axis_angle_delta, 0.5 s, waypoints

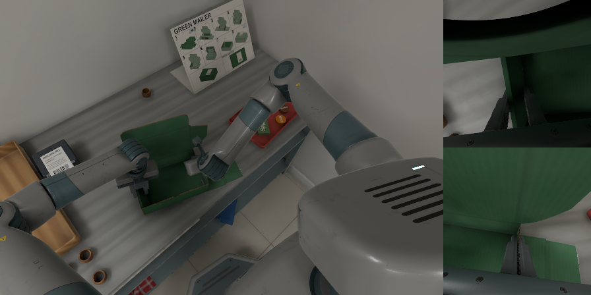R 574 -92 40, 59 -8 -80, -14 -99 0, 2. L 557 148 36, 2 11 -99, -16 -98 -11, 28. Base. Camera 127 155 961, 41 -34 -85, -54 -84 7

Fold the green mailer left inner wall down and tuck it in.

right position: 0.0 0.0 -0.1; rotation: -0.88 0.43 0.19 0.2; gripper: 0.0
left position: 0.0 0.0 -0.2; rotation: -0.99 0.12 0.01 4.2; gripper: 0.1
base: 0.0 0.0 0.0
